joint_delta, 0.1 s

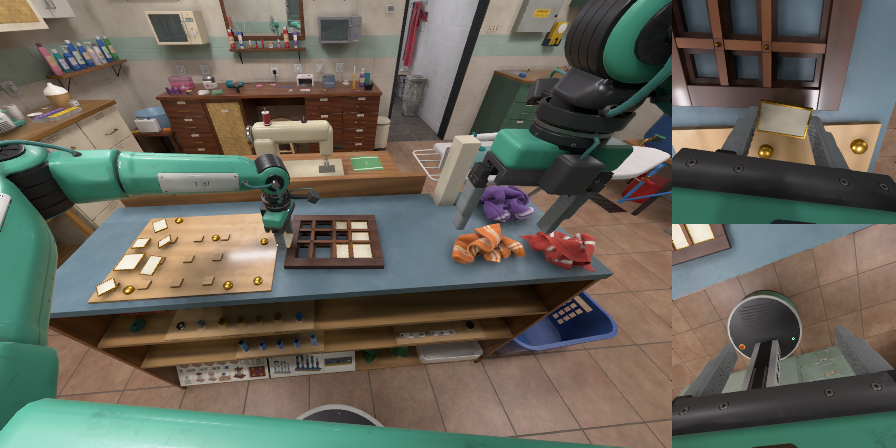R joints 120 54 -83 126 -56 104 -103, 385 -218 315, 0 0 -100, 0 -100 0, 110. L joints 101 40 -108 105 -85 77 -31, 568 178 58, 0 0 -100, -100 7 0, 56. Torso joints 595. Base. Camera 137 5 531, 72 5 -69, 6 -100 0

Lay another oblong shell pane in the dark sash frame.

L492465505501497494587496 B500500500
